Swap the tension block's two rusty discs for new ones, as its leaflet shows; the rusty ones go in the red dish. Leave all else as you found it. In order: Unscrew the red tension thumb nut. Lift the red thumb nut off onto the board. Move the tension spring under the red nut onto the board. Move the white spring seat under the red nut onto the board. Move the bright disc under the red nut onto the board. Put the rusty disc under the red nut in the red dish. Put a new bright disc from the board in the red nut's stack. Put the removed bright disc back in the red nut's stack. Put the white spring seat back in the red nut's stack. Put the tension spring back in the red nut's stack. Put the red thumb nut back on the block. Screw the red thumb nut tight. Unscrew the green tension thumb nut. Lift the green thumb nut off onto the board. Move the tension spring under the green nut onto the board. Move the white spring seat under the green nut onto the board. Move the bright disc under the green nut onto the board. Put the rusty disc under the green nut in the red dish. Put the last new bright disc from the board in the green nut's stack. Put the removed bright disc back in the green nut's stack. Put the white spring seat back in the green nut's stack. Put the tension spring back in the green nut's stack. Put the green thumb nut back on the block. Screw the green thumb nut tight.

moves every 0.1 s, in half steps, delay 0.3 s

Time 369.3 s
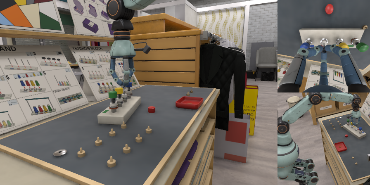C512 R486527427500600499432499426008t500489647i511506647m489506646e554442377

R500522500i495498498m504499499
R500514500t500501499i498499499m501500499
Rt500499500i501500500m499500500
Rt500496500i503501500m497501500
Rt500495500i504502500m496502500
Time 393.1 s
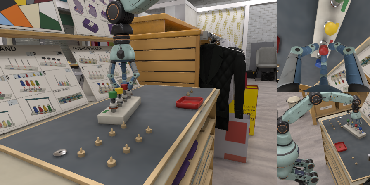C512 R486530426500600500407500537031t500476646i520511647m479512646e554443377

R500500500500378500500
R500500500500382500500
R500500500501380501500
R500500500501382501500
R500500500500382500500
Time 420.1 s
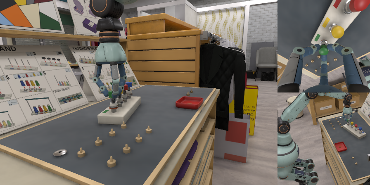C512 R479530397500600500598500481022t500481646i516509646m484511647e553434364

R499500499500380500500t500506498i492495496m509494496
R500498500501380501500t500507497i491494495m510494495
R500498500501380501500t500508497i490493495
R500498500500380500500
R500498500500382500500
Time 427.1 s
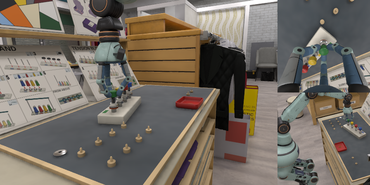C512 R479530397500600500400500495021t500481646i516508646m484510646e553434364

R500498500501380501500
R500498500501380499500
R499500501500380500500
R500500500501382501500
R500498500501382501500
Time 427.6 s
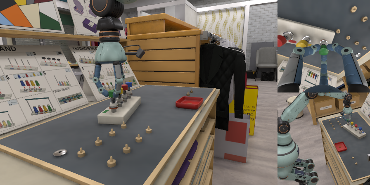C512 R479529397500600500462500408021t500481646i516508646m484510646e553434364

R500498500500380500500
R500500500500388500500t500505497i492497496m508496496
R500500500500430500500t500502499i497499499m503499499
R500498500500474500500t500499500i501500500m499501500
Rt500497500i503501500m497502500
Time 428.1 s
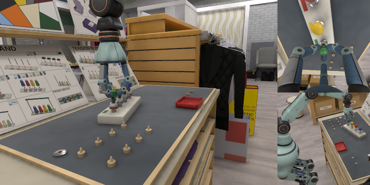C512 R479529397500600500566500425021t500481646i516508646m484510646e553434364

hold
hold
R500502500500508500500i502502500
R500502500500550500500m499500500
R500500500500596500500t500499501
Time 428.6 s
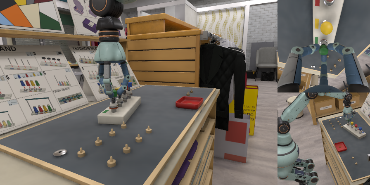C512 R479529397500600500580500440027t500478646i519510646m481511646e553434364

R500500500500616500500
R500500500500620500500
R500500500500618500500
R500500500499618499500
R500500500499618499500
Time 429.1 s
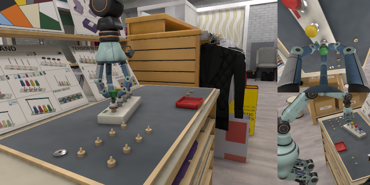C512 R479529397500600500523500403030t500477647i520511646m480511646e553434364

R500500500500620500500
R500500500500620500500
R500500500500618500500
R500500500500620500500
R500500500500620500500
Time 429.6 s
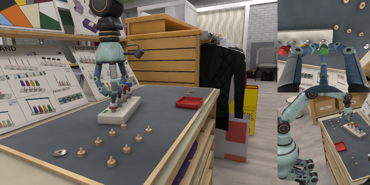C512 R479529397500600500422500437030t500477647i520511646m480511646e553434364

R500500500497620500500
R500500500497618500500
R500500500500620500500
R500500500500620500500
R500500500500618500500
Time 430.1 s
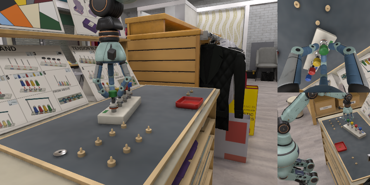C512 R479529397500600500410500543030t500477647i520511646m480511646e553434364

R500500500500618500500
R500500500500620500500
R500500500500618500500
R500500500500620500500
R500500500500620500500
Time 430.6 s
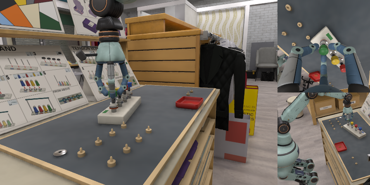C512 R479529397500600500499500600030t500477647i520511646m480511646e553434364

R500500500500620500500
R500500500500620500500t500505500i496498500m504498500
R500500500500620500500
R500500500500610500500t500505500i496498500m504498500
R500500500500570500500t500500499i496498500m504498500
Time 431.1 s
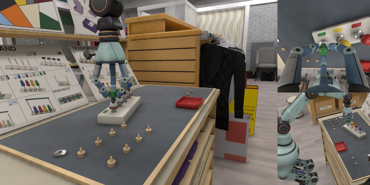C512 R479529397500600500590500544030t500477647i520511646m480511646e553434364

R500500500500524500500t500503498i496499498m503497498
Rt500507497i493497496m507494496
Rt500510496i489495494m510492494
R500498500500490500500
R500498500500450500500
